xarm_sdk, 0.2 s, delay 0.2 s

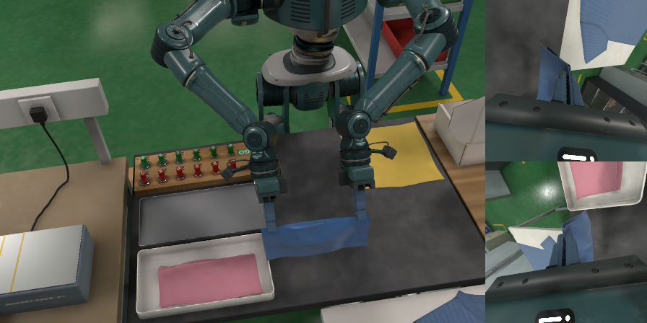R 640 -228 182, 56 0 -83, -83 0 -56, 3. L 643 -23 183, 56 0 -83, 83 -1 56, 3. Base. Camera 1318 -302 1097, -70 3 -72, 11 99 -7
right.set_servo_cartesian([640.3, -228.1, 181.9, -146.2, 0.1, -90.1])
right.set_gripper_position(21)
left.set_servo_cartesian([643.0, -22.7, 183.0, 145.7, -0.5, 89.5])
left.set_gripper_position(22)
base.move(0.0, 0.0, 0.0)

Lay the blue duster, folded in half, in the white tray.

right.set_servo_cartesian([640.4, -229.0, 181.7, -146.3, 0.2, -90.1])
right.set_gripper_position(0)
left.set_servo_cartesian([643.0, -23.6, 183.1, 145.6, -0.6, 89.6])
left.set_gripper_position(0)
base.move(0.0, -42.9, 0.2)
